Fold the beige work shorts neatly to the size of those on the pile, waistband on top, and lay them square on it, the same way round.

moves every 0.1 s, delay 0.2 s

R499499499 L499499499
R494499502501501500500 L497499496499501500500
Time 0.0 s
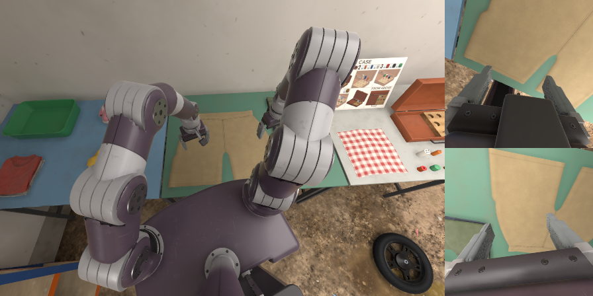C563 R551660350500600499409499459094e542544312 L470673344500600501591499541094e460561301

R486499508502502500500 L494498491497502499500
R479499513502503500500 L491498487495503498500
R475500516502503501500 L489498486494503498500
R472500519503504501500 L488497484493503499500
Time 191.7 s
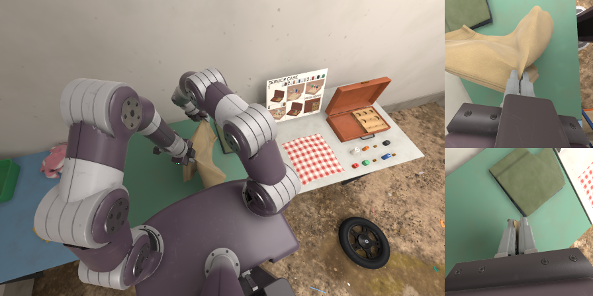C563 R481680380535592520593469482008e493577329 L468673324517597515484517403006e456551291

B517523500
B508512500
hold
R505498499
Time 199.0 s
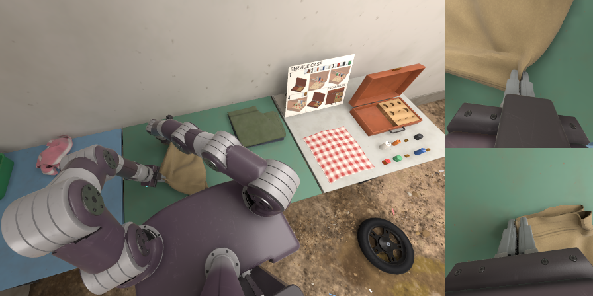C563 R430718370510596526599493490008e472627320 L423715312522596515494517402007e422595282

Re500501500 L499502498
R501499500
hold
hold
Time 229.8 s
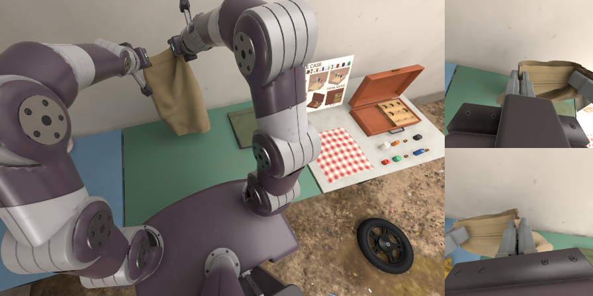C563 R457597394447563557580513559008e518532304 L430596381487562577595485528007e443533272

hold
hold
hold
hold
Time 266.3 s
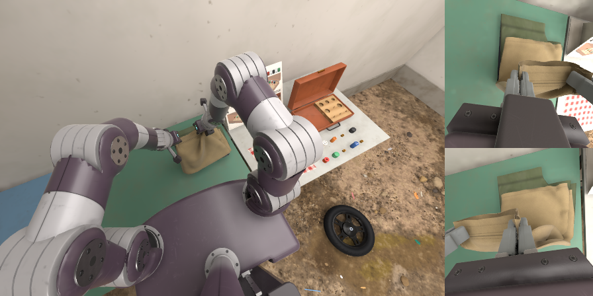C563 R473675360463589526583519553008e509560318 L446674346503588546591478536006e445566280

R496515508 L496515507
R496514508 L495514508
R496512508 L495513508
R496511507 L496511507
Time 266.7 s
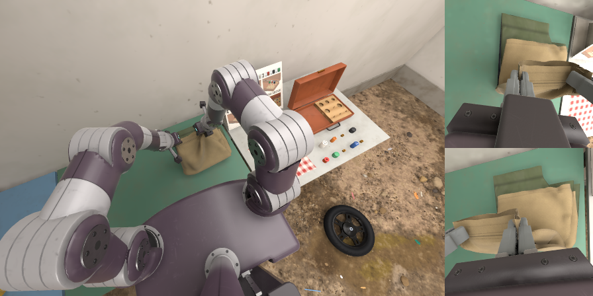C563 R471683363463589526583519553008e507568322 L444682350504589546591478536006e444573284

R496509507 L496509506
R497507506 L496507505
L498504503
R500500500
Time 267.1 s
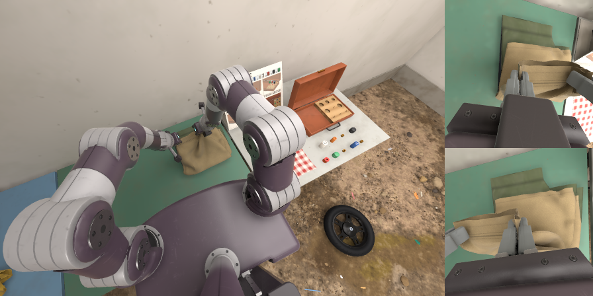C563 R469688367463589526583519553008e505573326 L443687353504589546591478536006e443578287

hold
hold
hold
hold
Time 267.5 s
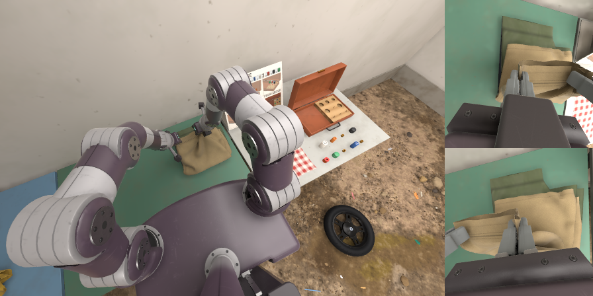C563 R469688367463589526583519553008e505573326 L443687353503588547591478536006e443578287

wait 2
R499502502 L498502502
R497506506 L496506506
R495509510 L495509509
R494510512 L494510512
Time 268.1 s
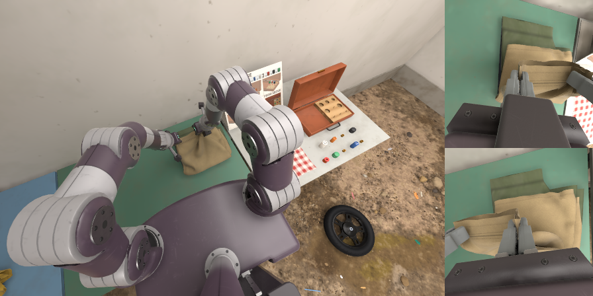C563 R468689368463589526583519553008e504575328 L442688355503588547591478536006e443580289

R493511513 L493512512
R493511513 L493513513
R493512513 L493513513
R493514514 L492513513
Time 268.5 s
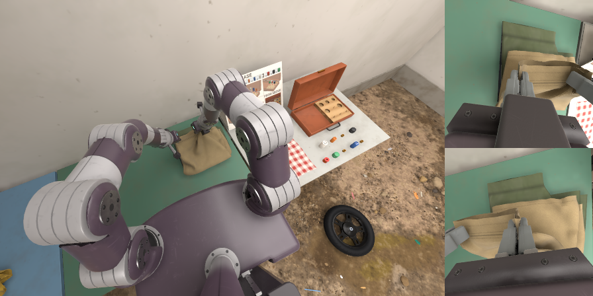C563 R465695374463590525583519553008e502580332 L439694361503589546591478536006e441585295

R493514515 L492514514500500500500
R493514514 L493515513
R494514514500501500500 L494515512
R494514512 L494514512500500500500
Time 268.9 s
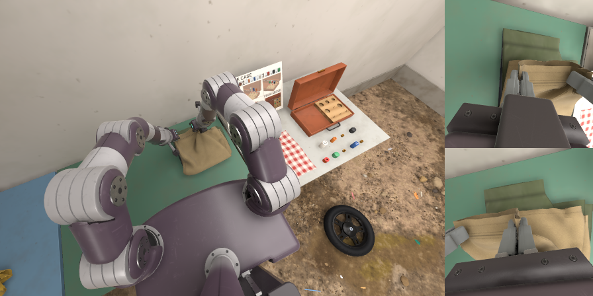C563 R462701380463590525583519553008e499588338 L436700366504589546591478536006e438592302

R495513511500500500500 L494513511
R495511510 L494512509500500500500e495514511
R496509509 L495510508e496512510
R497507507 L496508506500500500500e497510508
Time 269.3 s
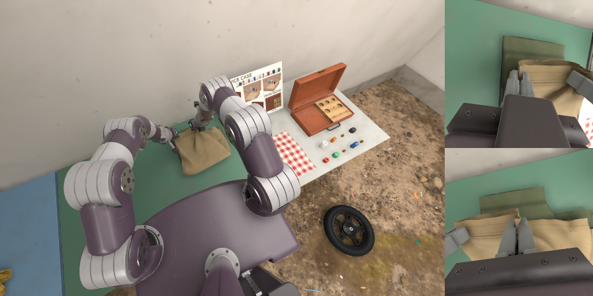C563 R459708385464590524583519552008e497595342 L433707372504589545591478536006e436598308

R498504503 L498504503e498506505
R500500500 Le499502502
hold
hold
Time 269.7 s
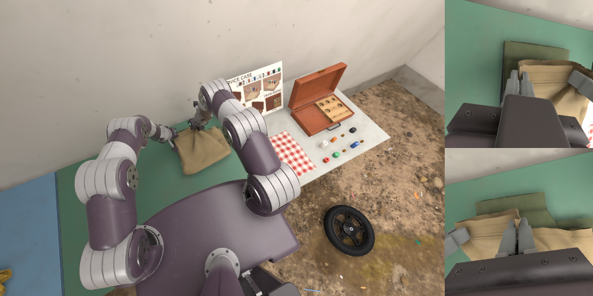C563 R458711388464590524583519552008e496597343 L432710375504589545591478536006e435600310

R500499499500500499500
hold
R500500500 L499500500
R499502502 L498502502
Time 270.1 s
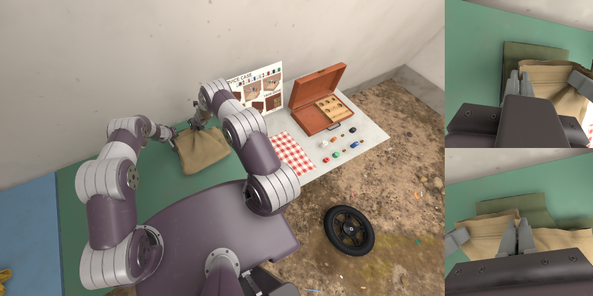C563 R458711388464590524583519552008e496597344 L432710375504589545591478536006e435600310

R498505504 L497504505499500500500
R497506506 L496506506
R496507507 L495508507
R496509507499500500500 L495508508
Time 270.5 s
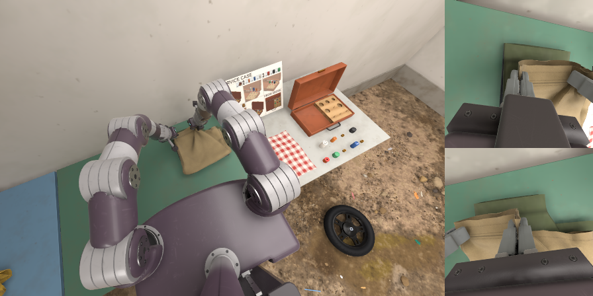C563 R457713390464590524583519552008e495600345 L430712377504590544591478536006e434602314

R497509507 L495509508
R498510508 L495509508500499499500
R497510508 L495509508
R497510506500501500500 L496509508500500500500
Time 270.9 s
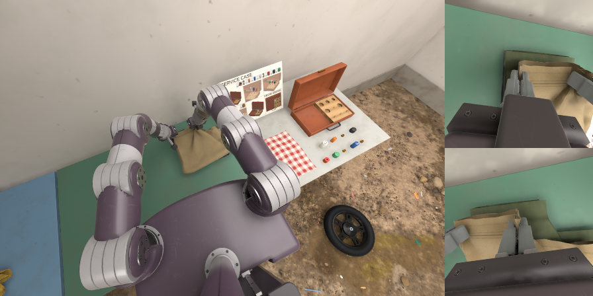C563 R455718394465591523583519552008e495607346 L428717381505590543590477537006e433608316

R498510506 L496510507
R499509505500500500500 L496509506500500500500
R500508504 L497508505
R500507504500500500500 L498509503499500500500
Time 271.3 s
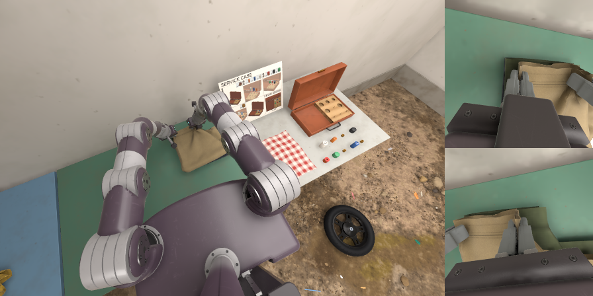C563 R454723397465591522583519552008e495616346 L426721385505590543590477537007e432617315

R500506502 L498507501
hold
hold
hold
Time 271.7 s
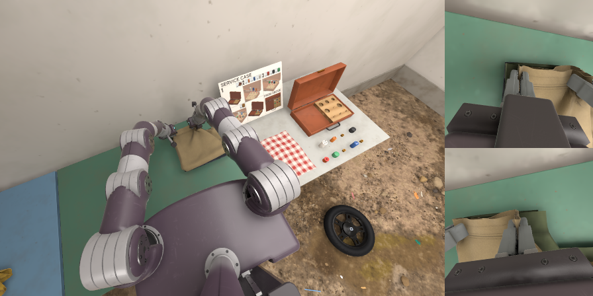C562 R453724399465591522583520552008e495620347 L425723388506590542590477537007e431622316

R501505501
R501505501500500499510 L499506500500500500507
R502502501501501498500 L498503499500502503500
R503498502502501497520 L497499499499505507510
